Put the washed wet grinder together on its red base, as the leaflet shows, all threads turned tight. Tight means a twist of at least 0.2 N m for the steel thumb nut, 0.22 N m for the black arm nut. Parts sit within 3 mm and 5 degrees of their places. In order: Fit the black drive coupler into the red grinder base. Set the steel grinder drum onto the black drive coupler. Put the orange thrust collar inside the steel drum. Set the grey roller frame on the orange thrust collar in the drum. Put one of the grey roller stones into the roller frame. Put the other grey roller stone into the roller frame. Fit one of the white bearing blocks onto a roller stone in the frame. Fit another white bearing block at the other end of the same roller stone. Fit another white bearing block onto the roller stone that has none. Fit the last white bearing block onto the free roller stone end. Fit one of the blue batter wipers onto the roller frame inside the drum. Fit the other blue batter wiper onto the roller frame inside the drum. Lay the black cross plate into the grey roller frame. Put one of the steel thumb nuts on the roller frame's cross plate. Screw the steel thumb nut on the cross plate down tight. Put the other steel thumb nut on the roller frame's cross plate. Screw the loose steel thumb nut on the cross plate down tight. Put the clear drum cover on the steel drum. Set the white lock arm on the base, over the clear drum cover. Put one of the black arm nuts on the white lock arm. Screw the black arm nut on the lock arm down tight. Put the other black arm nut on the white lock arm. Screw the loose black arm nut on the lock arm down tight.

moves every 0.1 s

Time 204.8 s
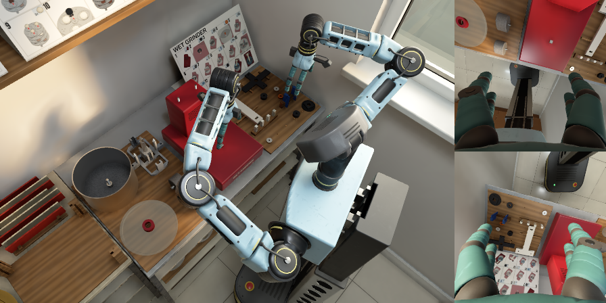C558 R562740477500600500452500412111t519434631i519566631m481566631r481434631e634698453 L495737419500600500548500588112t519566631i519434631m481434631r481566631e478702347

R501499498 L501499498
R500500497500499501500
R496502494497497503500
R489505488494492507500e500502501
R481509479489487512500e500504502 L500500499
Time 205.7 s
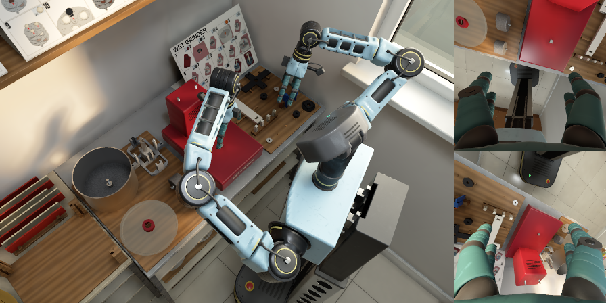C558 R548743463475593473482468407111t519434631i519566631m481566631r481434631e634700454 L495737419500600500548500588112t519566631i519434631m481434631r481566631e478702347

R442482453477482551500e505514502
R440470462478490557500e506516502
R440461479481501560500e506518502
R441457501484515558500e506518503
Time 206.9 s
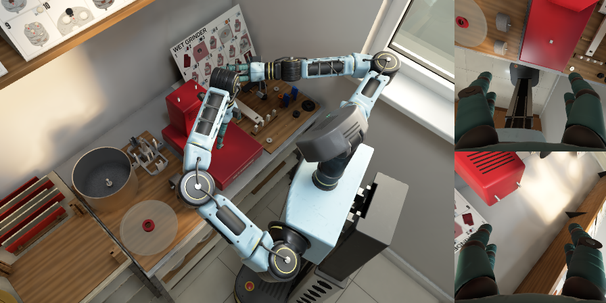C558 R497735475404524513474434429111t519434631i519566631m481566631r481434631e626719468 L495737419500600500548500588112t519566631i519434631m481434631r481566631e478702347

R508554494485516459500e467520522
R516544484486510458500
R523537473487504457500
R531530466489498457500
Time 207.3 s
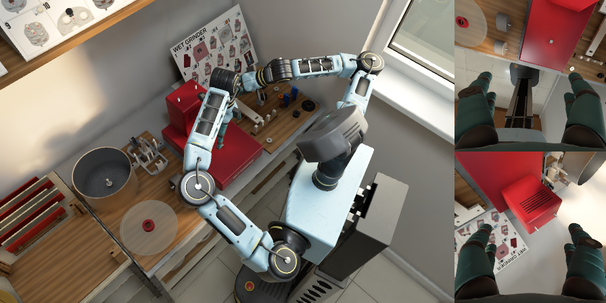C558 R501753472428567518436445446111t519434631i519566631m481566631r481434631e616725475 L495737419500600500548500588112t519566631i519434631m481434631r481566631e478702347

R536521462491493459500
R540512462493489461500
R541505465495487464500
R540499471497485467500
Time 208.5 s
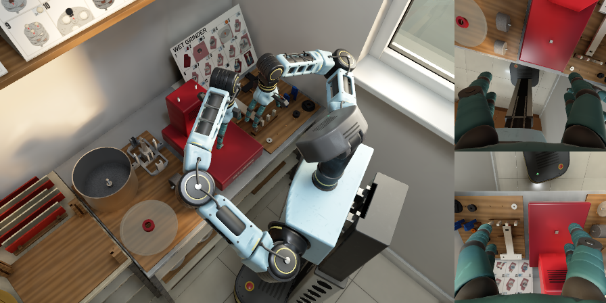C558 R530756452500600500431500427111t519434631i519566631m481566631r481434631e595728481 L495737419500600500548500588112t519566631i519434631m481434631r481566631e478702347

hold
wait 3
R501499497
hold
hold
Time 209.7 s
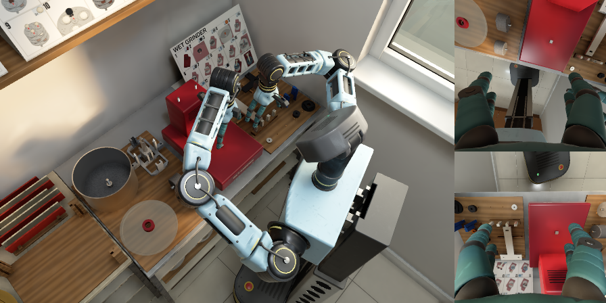C558 R530756452499600500431499428111t519434631i519566631m481566631r481434631e594728480 L494737419500600499549501587112t519566631i519434631m481434631r481566631e476702347

B525536481
B531544477
B534549475
B535550474
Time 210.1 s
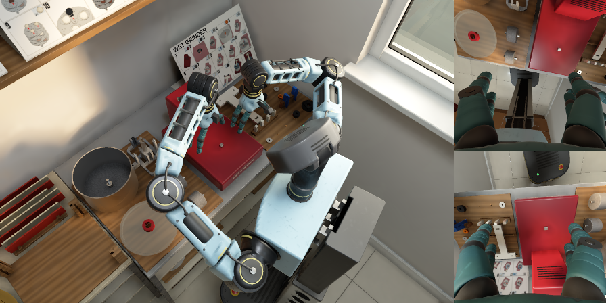C558 R515756444500600500426500432111t519434631i519566631m481566631r481434631e582728469 L478737414500600500554500584112t519566631i519434631m481434631r481566631e456702343

B534548474
B530542477
B524534482
B517524488
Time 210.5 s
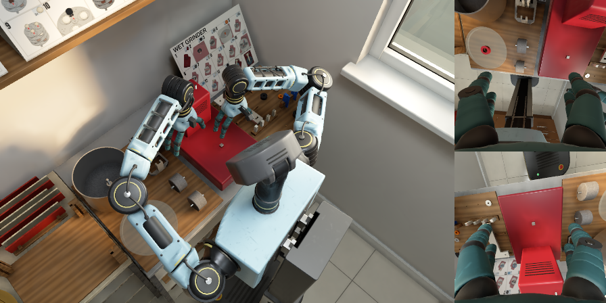C558 R502756439500600500422500438111t519434631i519566631m481566631r481434631e571728459 L462737411500600500560500580112t519566631i519434631m481434631r481566631e437702342

B508512494
hold
hold
hold
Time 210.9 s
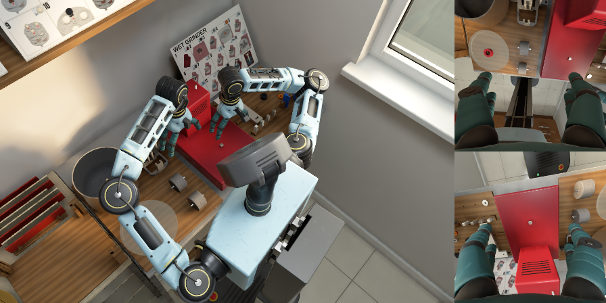C558 R499756438500600500421500438111t519434631i519566631m481566631r481434631e569728457 L460737410500600500561500579112t519566631i519434631m481434631r481566631e433702342

hold
hold
hold
hold
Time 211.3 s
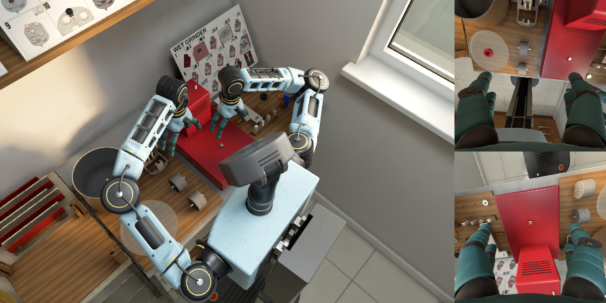C558 R500756438500600500421500438111t519434631i519566631m481566631r481434631e569728457 L460737411500600500561500579112t519566631i519434631m481434631r481566631e433702342

hold
hold
hold
hold
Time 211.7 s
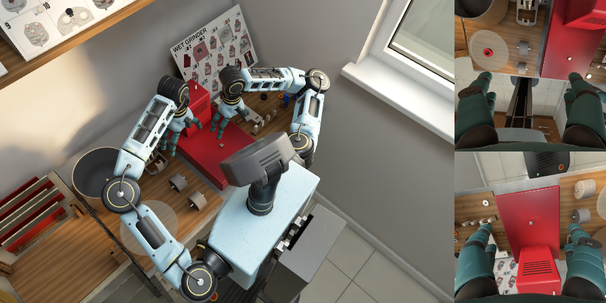C558 R500756438500600500421500438111t519434631i519566631m481566631r481434631e569728457 L461737411500600500561500579112t519566631i519434631m481434631r481566631e433702342

R507499504500499500500t500503500i500497500m500497500r500502500 L491500496501500501500t500497500i500503500m500503500r500497500e497496495
R516499511500497500500t500505502i500492503m500492503r500508503 L484499494t500495502i500508503m500508503r500492503e495492489
R523499517500496500500t500504500i500496500m500496500r500504500 L478499492502501502500t500496500i500504500m500504500r500496500e491493486
R526499519501495500500t500506502i500490503m500490503r500510503 L476499491502501502500t500493502i500510503m500510503r500490503e490497486
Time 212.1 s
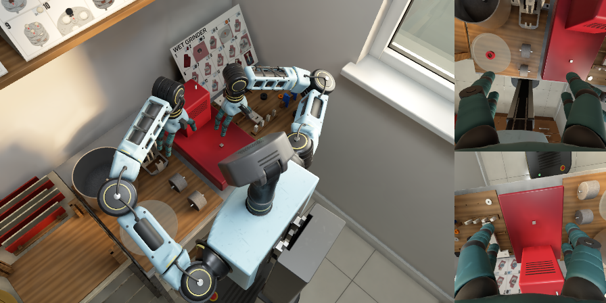C558 R504756441500600500423499436106t519438632i519561633m481561633r481439633e575727455 L456737410499600501561500579107t519562632i519439632m481439632r481561632e431700339

R526499519501495500500t500516503i500475504m500475504r500525504 L474499491502501502500t500484503i500525504m500525504r500475504
R526500519501495499500t500502499i500499499m500499499r500501499 L473499492502501502500t500498499i500501499m500501499r500499499
R526499520500495499500r500495497 L473500492502501502500t500502498i500495497m500495497r500505497
R526499520500495499500t500496497i500509496m500509496r500491496 L473500492502501503500t500504497i500496496m500496496r500504496
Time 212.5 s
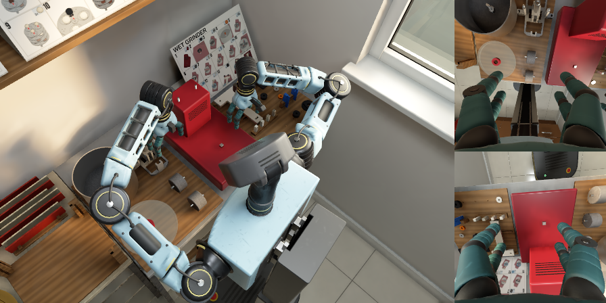C558 R513756449500600500427500432092t519444632i519553634m481553634r481447634e586725450 L447737408497600503562499578092t519555632i519447633m481447633r481553633e427700334

R527499520500495500500t500501499i500503498m500503498r500497498 L474500491t500499499i500498498m500498498r500502498
R527499520501495500500t500504500i500493499m500493499r500507499 L474499491502501503500t500495500i500506499m500506499r500494499
R527499520501495500500t500504500i500497499m500497499r500503499 L474500491t500496500i500503499m500503499r500497499
R526499520501495499500t500504499i500492499m500492499r500508499 L474500492502501502500t500496500i500503500m500503500r500497500
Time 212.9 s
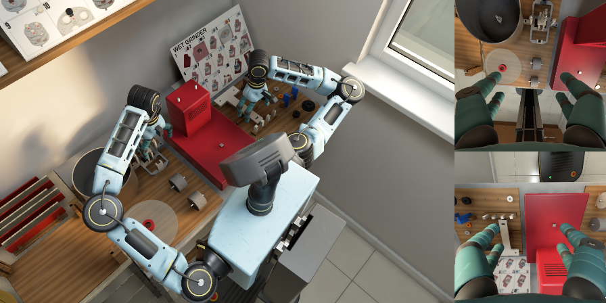C558 R522756456499600500431499427089t519447631i519552632m481552632r481448631e595722443 L438737405494600505563499578087t519553631i519449631m481449631r481551631e424701330

R526500520501495499500t500504500i500496500m500496500r500504500 L473500492502501502500t500496500i500504500m500504500r500496500
R526501520501495499500t500505500i500495500m500495500r500505500 L473501492502501503500t500491500i500505500m500505500r500495500
R528503521501495500500t500506500i500495500m500495500r500505500 L472503491502501503500t500496500
R529505522500494500500t500505500r500505500 L471505491502501503500t500496500i500504500m500504500r500496500
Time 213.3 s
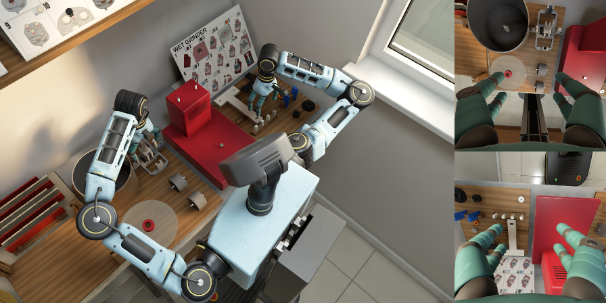C558 R531757464500600500436500423078t519453631i519547631m481547631r481453631e601720437 L429738403492599508564499577076t519545631i519453631m481453631r481547631e421702325

R532510524500494500500t500505500i500495500m500495500r500505500 L469508490502501503500t500496500i500504500m500504500r500495500
R534516526501493499500t500505500i500495500m500495500r500505500 L466512490503501503500i500504500m500504500
R539526530501493499500t500505500i500495500m500495500r500505500e512499484 L462519489503501503500t500496500i500504500m500504500r500495500
R543534534501492499500t500505500i500495500m500495500r500505500 L459525488503501503500t500496500i500510500m500510500r500495500
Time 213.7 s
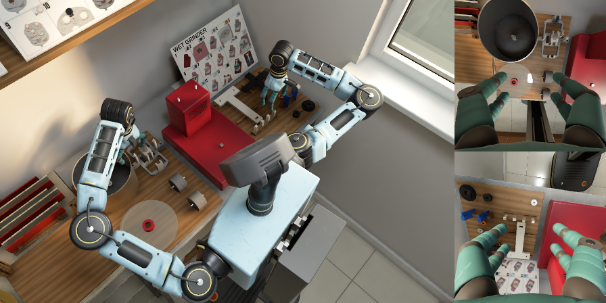C558 R542762473500600500442500418066t519459631i519541631m481541631r481459631e605718431 L417742400489599511565499576068t519541631i519457631m481457631r481542631e418705320

R546540537501491499500t500505500i500495500m500495500r500505500 L455531486503501504500t500496500i500505500m500505500r500495500
R549543539501491499500t500505500i500495500m500495500r500505500 L452535486503501505500t500490500i500509500m500509500r500490500
R550545539502491499500t500505500i500495500m500495500r500505500 L450537486504501505500t500495500i500505500m500505500r500495500
R550545539502491500500t500505500i500495500m500495500r500505500 L450537486504502505500t500495500i500505500m500505500r500495500
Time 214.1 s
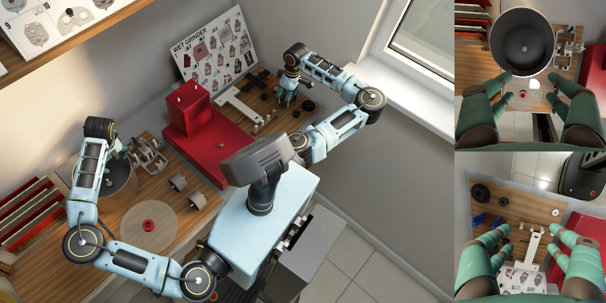C558 R556775485500600499450499413056t519464631i519537631m481537631r481464631e607718428 L403752397485598514566499575053t519534631i519465631m481465631r481535631e413711313

R550545539502490500500t500505500i500495500m500495500r500505500 L450538485504502505500t500495500i500505500m500505500r500495500
R550545539502490499500t500505500i500495500m500495500r500505500 L450537485504502505500t500495500i500505500m500505500r500495500
R550546539502490499500t500505500i500495500m500495500r500505500 L449538485504501505500t500494500i500505500m500505500r500495500
R549546539502491499500t500505500i500495500m500495500r500505500 L449537486504501505500t500494500i500506500m500506500r500495500
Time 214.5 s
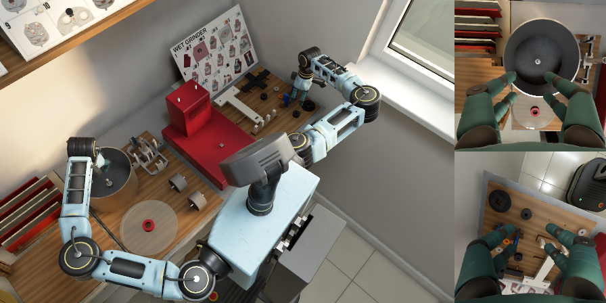C558 R575792500500600499462499408043t519471631i519530631m481530631r481470631e605720432 L384766392480596519567499574041t519528632i519471631m481471631r481530631e411718307

R547544538502491499500t500505500i500495500m500495500r500505500 L450537486503501504500t500494500i500506500m500506500r500494500
R542541534502492499500t500504500i500495500m500495500r500505500 L453536486503501504500t500495500i500506500m500506500r500494500
R531537525502494499500t500505499i500491498m500491498r500509498 L464534489503501504500t500498499i500503499m500503499r500496499
R518532514t500511497i500483495m500483495r500517495 L476530492t500493498i500510497m500510497r500491497
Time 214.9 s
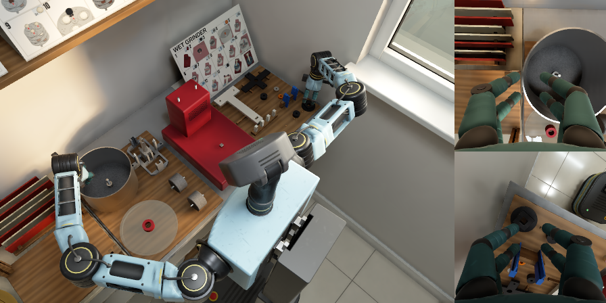C558 R589806511499600499470499405033t519476631i519526631m481526631r481475631e598725441 L369777389477595522568500573029t519522631i519477631m481477631r481524631e410724305

R507521505t500503499i500496499m500496499r500504499 L489520495t500499500i500502500m500502500r500498500
Rt500497501i500504501m500504501r500496501 L496510497
hold
Rm500505502
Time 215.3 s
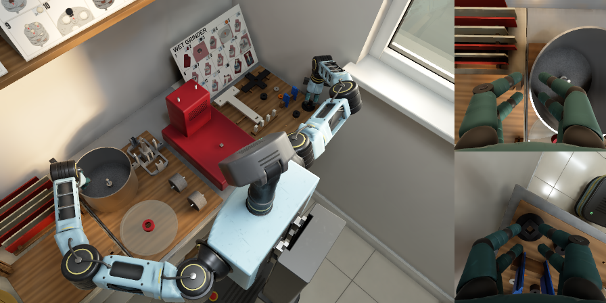C558 R592813514500600500472500404027t519478631i519521630m481521630r481479630e595727443 L364784387475594523569500573024t519520631i519480631m481480631r481521631e410727305

Lt500501500i500499500m500499500
Ri500501501
hold
hold
R500499499 L501499498
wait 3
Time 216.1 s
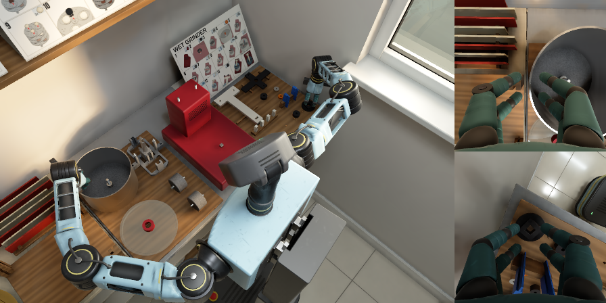C558 R592813514500600501472501404030t519477631i519523631m481523631r481477631e595727443 L365784387475594523569500573026t519521631i519479631m481479631r481521631e410727305

R500507499500499500500
R500515499i500498499m500498499
R501519499t500504499i500493498m500493498r500505499
R501518498t500500501i500499500m500499500r500499500
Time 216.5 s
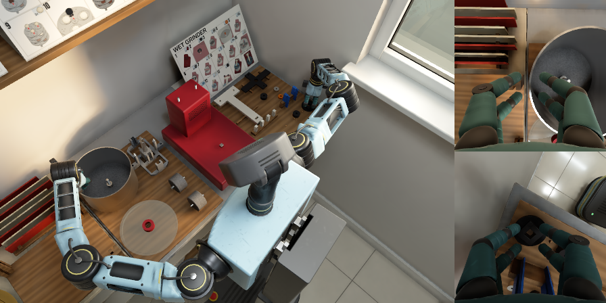C558 R592817514500600500473500404027t519478631i519521631m481521631r481478630e593728445 L365784387475594523569500573026t519521631i519479631m481479631r481521631e410727305

R500512499500500500500t500503499i500495499m500495499r500504499
R500505498t500499500i500502501m500502501r500499501
hold
Rt500504501i500497501m500497501r500503501
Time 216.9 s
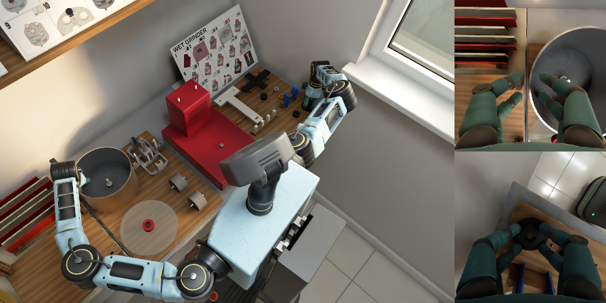C558 R592820514500600500473500404026t519478631i519521631m481521631r481478631e592729446 L365784387475594523569500573026t519521631i519479631m481479631r481521631e410727305

Rt500504500
Rt500505500i500495500m500495500r500505500
Rt500505500i500495500m500496500r500505500
Rt500502500i500496499m500496499r500504499
Rt500507497i500487495m500486495r500513495
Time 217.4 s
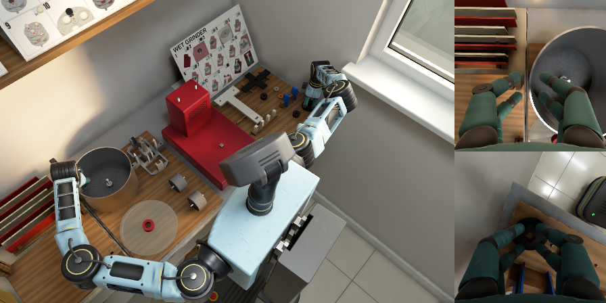C558 R592820514500600500473500404015t519484631i519515631m481516631r481483631e592729446 L365784387475594523569500573026t519521631i519479631m481479631r481521631e410727305

Rt500512494i500480490m500479490r500520491
Rt500509496i500484493m500484493r500516494
Ri500489496m500489496r500511496
Rt500506498i500488495m500488495r500512495
Rt500507497i500487494m500487494r500513494
Rt500508497i500486493m500486493r500515493
Ri500485493m500485493r500516493
R500494499i500486493m500486493r500515493
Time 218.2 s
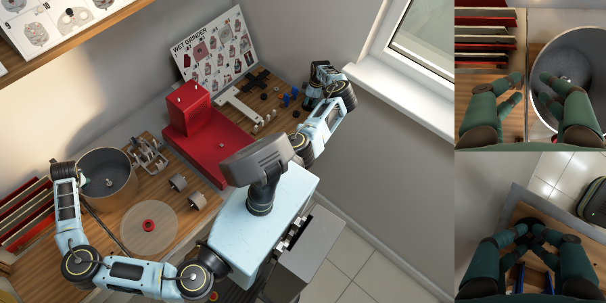C558 R592820514500600500473500404005t519489629i519510629m481510630r481488630e592729446 L365784387475594523569500573026t519521631i519479631m481479631r481521631e410727305

R499482498i500486494m500486494r500514494
R494466495500502500500t499506498i500487494m500487494
R485451488500505500500r500513495 L500499497
R474444481500509500500i500488495m500489495e525487476
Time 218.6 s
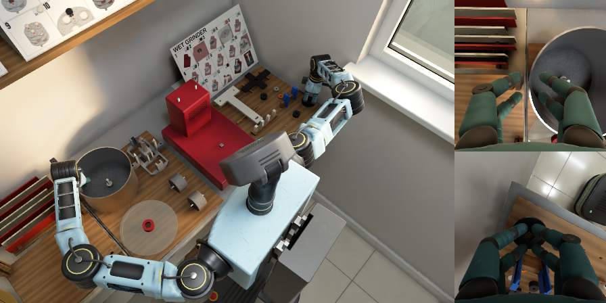C558 R589808512500600500469500405004t520489629i519510629m481509629r481487630e596726442 L365784387475594523569500573026t519521631i519479631m481479631r481521631e410727305

R464444474500513500500t499505498i500489495m500490495r500512495
R454454468500517500500i500491496m500491496r500511495
R446470463499520501500t499504498i500492496m500492496r500509496
R441485459499522501500t499504499i500493497m500493497
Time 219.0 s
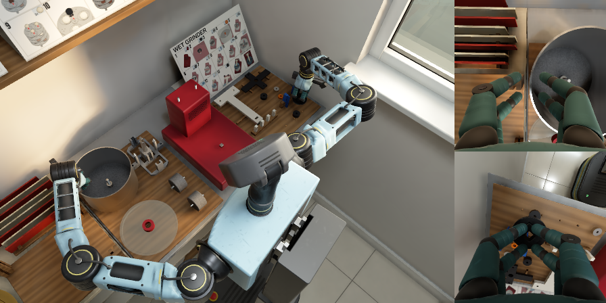C558 R573794502501600501451501413005t520488629i519510629m481509629r481488630e604721434 L365784387475594523569500573026t519521631i519479631m481479631r481521631e410727305

R438494457499523501500t499503499r500508497
R436498456499523501500
R436499456499523501500m500494497
R436500455499523501500i500494498m500494498r500507497
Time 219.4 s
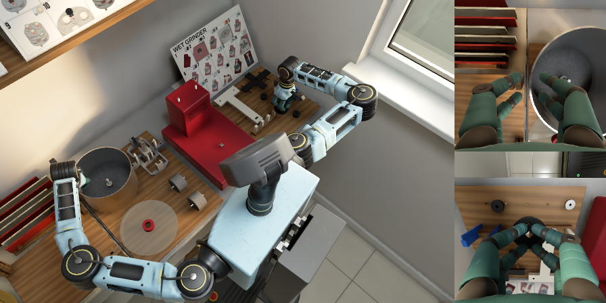C558 R552793488501600501429502429005t519488630i519510629m481509629r481488630e604720433 L364784387475594523569500573026t519521631i519479631m481479631r481521631e410727305

R436500455499523501500t499503499m500495498e488510516
R436500455499523501500e482511521
R436499456499523501500i500495498e477513525
R436499456499523501500t499502499r500506498
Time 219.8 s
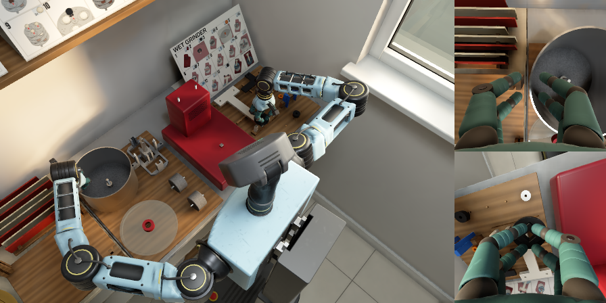C558 R530794473501600501413501451005t519488630i519510630m481509630r481488630e599723439 L365784387475594523569500573026t519521631i519479631m481479631r481521631e410727305

R437500455499523501500m500496498
R436500455499523501500
R437500455500523501500
R439499457500523501500
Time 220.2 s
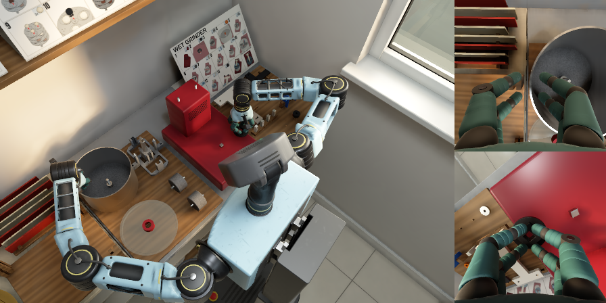C558 R508794459501600501403501476005t519488630i519510630m481509629r481488630e586728450 L364784387475594523569500573026t519521631i519479631m481479631r481521631e410727305

R442499459500521501500t499503499i500494497m500495498r500507497
R452503466500518501500m500494498
R467510476500512501500
R483513486500507501500
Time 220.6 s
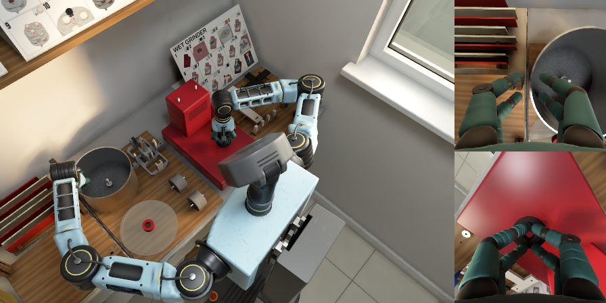C558 R493796448501600501400501496006t519488630i519510630m481509630r481488630e569734456 L364784387475594523569500573026t519521631i519479631m481479631r481521631e410727305

R494509494
hold
R500500499
hold
hold
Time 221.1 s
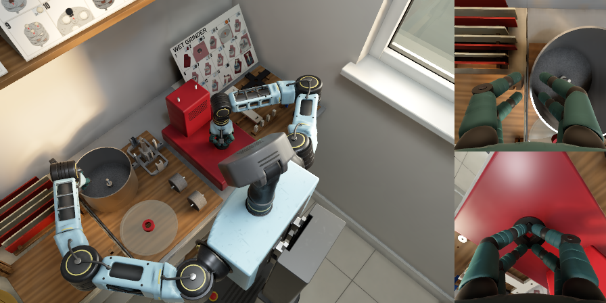C558 R492797447501600500400501497006t519488630i519510630m481509630r481488630e567736457 L364784387475594523569500573026t519521631i519479631m481479631r481521631e410727304

R499504499500499500500e496499501
R499508498500498500500e494500501
R499510498
R500510499
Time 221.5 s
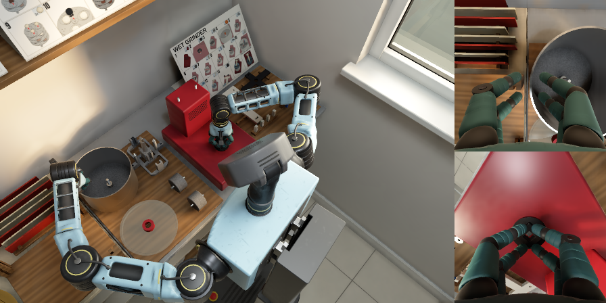C558 R491800447501600500400501496006t519488630i519510630m481509630r481488630e567735457 L364784387475594523569500573026t519521631i519479631m481479631r481521631e410727304

R500510499
R500511499
R500508499
hold
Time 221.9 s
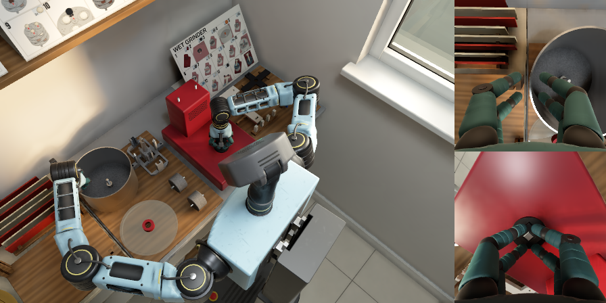C558 R491803447501600500400501495006t519487630i519509629m481509630r481487630e566736457 L364784387475594523569500573026t519521631i519479631m481479631r481521631e410727305

hold
Rt500504499m500494497r500508497
Rt500501500i500498499m500499499r500504499
Rt500494501i500507501m500507501r500496500
Rt500490501i500513502m500513502r500490501
Rt500489501i500513502m500513502r500489501
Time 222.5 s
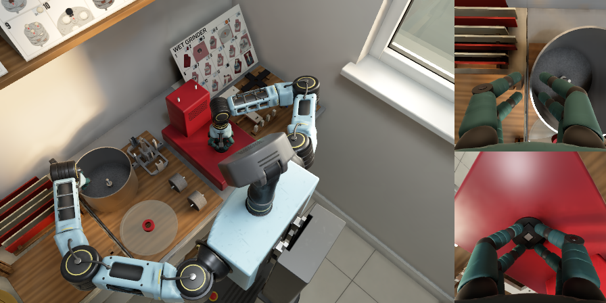C558 R491803447501600500400501495020t519481631i519517631m481517631r481482630e566737457 L364784387475594523569500573026t519521631i519479631m481479631r481521631e410727305

Rm500509501r500490501
Rt500498500r500496500
Rr500499500
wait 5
R501500500
hold
